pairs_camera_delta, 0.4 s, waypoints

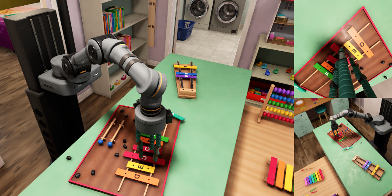R 8 201 771, -1 82 58, -28 55 -79, 47. Base. Camera 665, 2 -81 -58

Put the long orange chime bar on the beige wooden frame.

position x=+1 y=-1 z=+0 rotation rx=-0.2 ry=-0.5 rz=-0.1 | base forward=-1 left=-89 turn_left=+0.0
